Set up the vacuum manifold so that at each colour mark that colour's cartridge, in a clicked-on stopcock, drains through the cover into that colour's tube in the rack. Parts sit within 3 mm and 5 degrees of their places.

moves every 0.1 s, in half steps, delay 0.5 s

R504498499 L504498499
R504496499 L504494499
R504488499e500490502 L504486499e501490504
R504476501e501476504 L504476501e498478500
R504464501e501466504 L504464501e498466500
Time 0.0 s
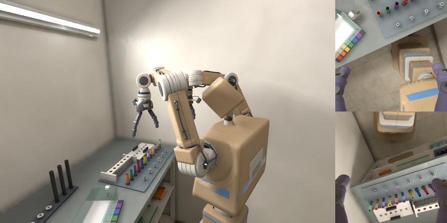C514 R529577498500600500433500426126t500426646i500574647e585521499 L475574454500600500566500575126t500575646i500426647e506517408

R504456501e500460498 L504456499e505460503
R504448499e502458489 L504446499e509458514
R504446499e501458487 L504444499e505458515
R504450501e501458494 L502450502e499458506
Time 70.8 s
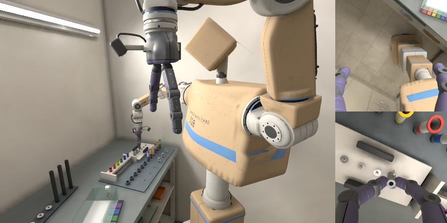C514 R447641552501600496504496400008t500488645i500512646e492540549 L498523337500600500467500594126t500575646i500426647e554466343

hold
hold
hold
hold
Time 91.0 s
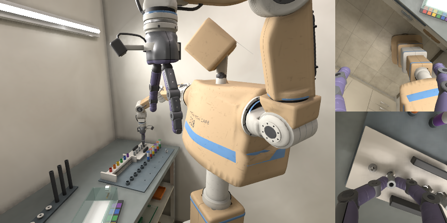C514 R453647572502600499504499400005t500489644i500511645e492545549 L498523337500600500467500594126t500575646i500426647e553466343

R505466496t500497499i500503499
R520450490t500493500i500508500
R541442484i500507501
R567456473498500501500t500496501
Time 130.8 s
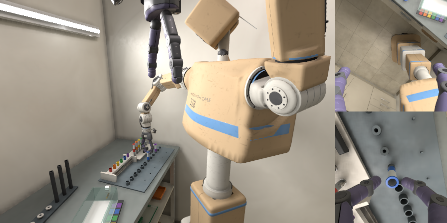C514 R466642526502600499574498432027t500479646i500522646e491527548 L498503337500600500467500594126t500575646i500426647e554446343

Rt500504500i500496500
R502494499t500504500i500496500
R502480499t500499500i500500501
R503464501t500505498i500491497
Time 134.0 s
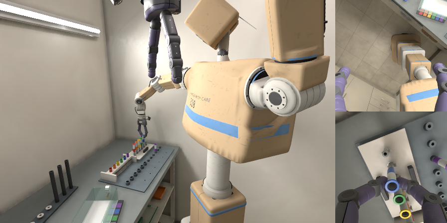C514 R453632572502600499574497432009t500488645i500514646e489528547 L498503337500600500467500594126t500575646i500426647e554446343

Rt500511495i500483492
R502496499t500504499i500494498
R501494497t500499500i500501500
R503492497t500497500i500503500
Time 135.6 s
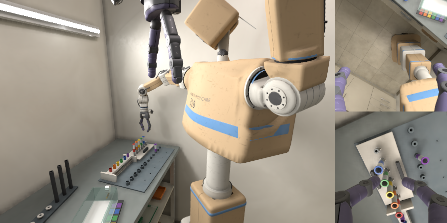C514 R460615567501600500574499432033t500475646i500525646e502518554 L498503337500600500467500594126t500575646i500426647e554446343

R514560492
R507538497
R506516498
hold
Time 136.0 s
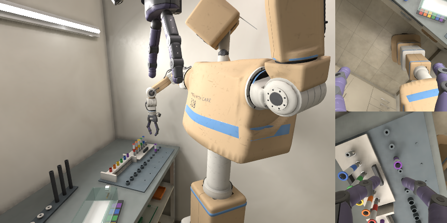C514 R475622557501600499574499432033t500475646i500525646e515516558 L499503337500600500467500594126t500575646i500426647e553446344

hold
R502496499
R502498499
R502508499
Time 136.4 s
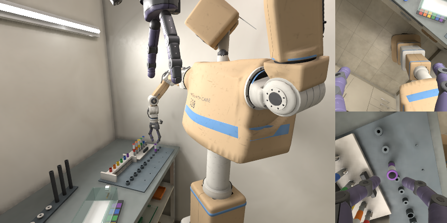C514 R477634556501600499574498432033t500475646i500525646e509518556 L498503337500600500467500594126t500575646i500426647e553446344

R503518497
R503524497
R504528499t500504500i500496500
R504524499
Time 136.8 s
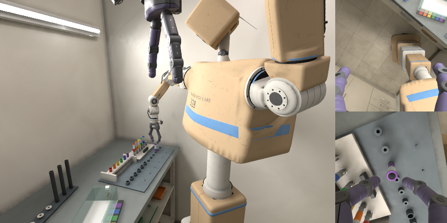C514 R477635556501600499574498432033t500475646i500525646e508518556 L498503337500600500467500594126t500575646i500426647e553446344

R502516499t500504500i500496500
R504506499t500504500i500496500
Rt500504500i500496500
Rt500504500i500496500
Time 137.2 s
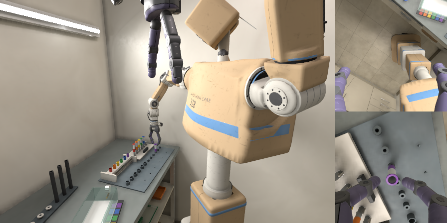C514 R477640556502600499574498433032t500476646i500524646e503521555 L498503337500600500467500594126t500575646i500426647e553446344

Rt500504500i500496500
Rt500504500i500496500
Rt500504500i500496500
R501484497t500504500i500496500
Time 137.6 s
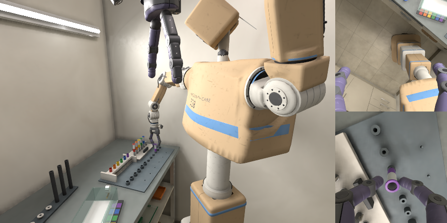C514 R477643556501600499574498433022t500481646i500520646e501522554 L498503337500600500467500594126t500575646i500426647e553446344

R502468499t500502499i500495498
R498448505t500508496i500486494e529478512
R491436514t500513493i500478489e530472510 Le501498497
R474442532t500515493i500478489
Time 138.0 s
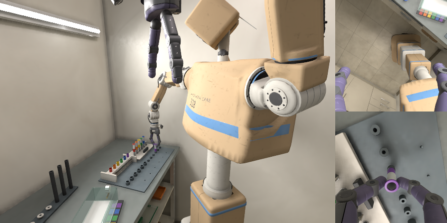C514 R477643556501600499574498432013t500486646i500515647e501522554 L498503337500600500467500594126t500575646i500426647e553446344

R459456553i500478490
R448474564
R445490567
R447498566
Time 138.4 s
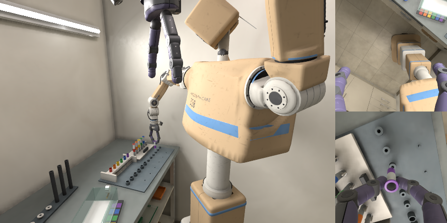C514 R476633557501600499574499432010t500487645i500513646e507517556 L498502337500600500467500594126t500575646i500426647e554446343

R454500557
R467502541
R479504528
R491500514
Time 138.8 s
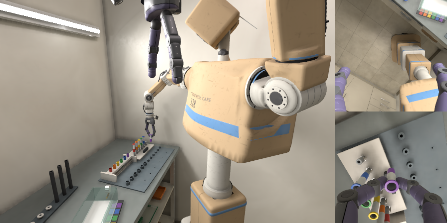C514 R465628570501600498574498432009t500487645i500513646e501519554 L498503337500600500467500594126t500575646i500426647e553446343

R500498504503500501500
hold
R504496499
hold
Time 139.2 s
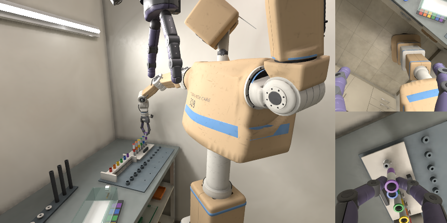C514 R457629579501600498574498432009t500487645i500513646e492525549 L498503337500600500467500594126t500575646i500426647e554446343

hold
hold
R505496496
hold
hold
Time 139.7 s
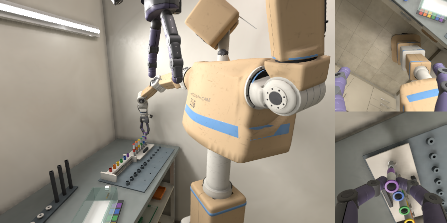C514 R456629581501600499574498432009t500487645i500513646e490528547 L498503337500600500467500594126t500575646i500426647e554446343

hold
R504498499
R504502499
R504504499
R506506498
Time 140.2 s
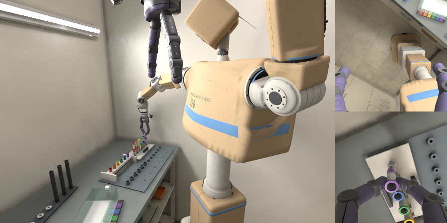C514 R456629581501600499574499432009t500487645i500513646e490527547 L498503337500600500467500594126t500575646i500426647e554446343

R506508498
R504510499
R504510499
R503508497
R503504497
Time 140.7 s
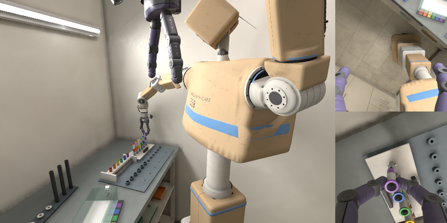C514 R456631581501600499574498432009t500487645i500513646e489529547 L498503337500600500467500594126t500575646i500426647e554446343

hold
hold
R504494499t500511495i500484493
Rt500504499i500494498
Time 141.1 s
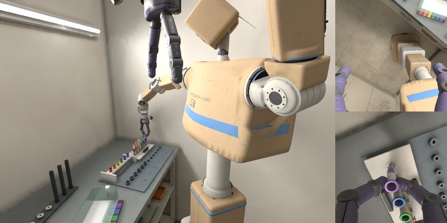C514 R456634581501600499574498432009t500487645i500513646e489531546 L498503337500600500467500594126t500575646i500426647e554446343

R504494499t500499500i500501500
R503492497t500497500i500503500
R503478497t500495500i500505500
R502464493t500498500i500501500
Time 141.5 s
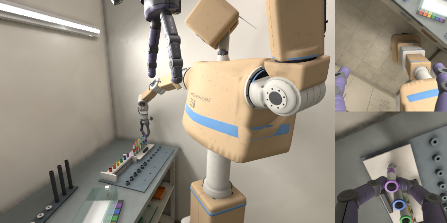C514 R456634581501600499574499432009t500487645i500513646e488531545 L498503337500600500467500594126t500575646i500426647e554446343

R495456470498498501500t500492500i500508500
R483456446498494501500t500483500i500517500
R474470424500492500500
R467488406500490500500t500489500
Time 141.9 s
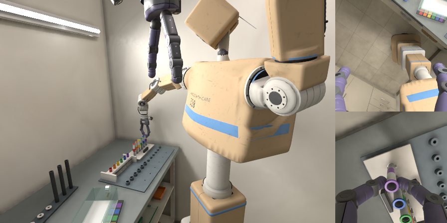C514 R456633581501600499574499432015t500485645i500516646e489531546 L498503337500600500467500594126t500575646i500426647e554446343

R462496399500488500500i500505500
R461496397500486500500
R465496402500486500500
R463496401500484500500
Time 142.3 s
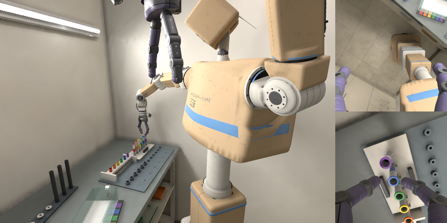C514 R452625571500600499576499435045t500469646i500530646e492523550 L499503337500600500467500594126t500575646i500426647e554446343

R462498399500484500500
R463498396500484500500
R465496400500484500500e448504456
R463496401498484501500
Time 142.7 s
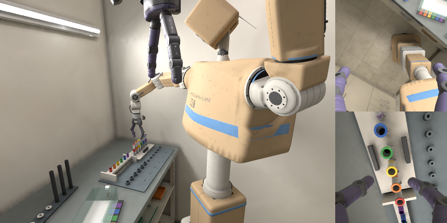C514 R444625549500600500582500443053t500465646i500535646e488523547 L498503337500600500467500594126t500575646i500426647e554446343

R463498401498486501500
R465504400500488500500
R468520414501490502500
R473538427501490502500
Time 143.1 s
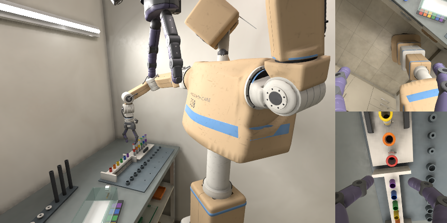C514 R435625527500600500589500454053t500465646i500535646e479524539 L498503337500600500467500594126t500575646i500426647e554446343

R487542456500494500500
R497538482500496500500
R502522495
hold
